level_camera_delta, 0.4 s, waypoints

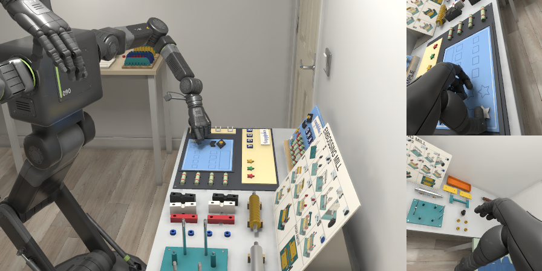R -294 268 868, 0 100 0, 89 1 -45, 96, tips 15 -12 123, 21 106 124, 4 106 125, -13 107 122, -28 104 102. L -45 808 1600, 0 100 0, -30 0 95, 21, tips 18 -21 108, 17 -71 108, 6 -44 74, -10 -40 66, -22 -39 60. Base. Camera 818, -1 44 90, 100 2 0

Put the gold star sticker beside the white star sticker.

R500500500 L615482412500504499499t499499498i500500500m500500500r500500499l500500500 B500500500
